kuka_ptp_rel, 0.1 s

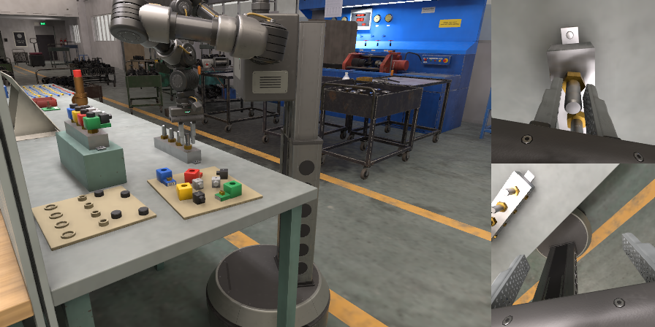R joints 127 33 -85 142 -78 38 -156, 334 -194 1163, 0 0 -100, 0 -100 0, 110. L joints 101 7 -115 138 -66 -10 -40, 322 106 921, 0 0 -100, 97 24 0, 26. Torso joints 762. Base. Camera 269 1306 1253, -12 -94 -33, -99 13 0

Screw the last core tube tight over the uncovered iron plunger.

R: PTP_REL {A1 -0.02, A2 0.09, A3 0.02, A4 0.14, A5 0.05, A6 -0.03, A7 0.07}
L: PTP_REL {A1 0.48, A2 -0.43, A3 -0.72, A4 0.01, A5 0.81, A6 -0.17, A7 12.26}
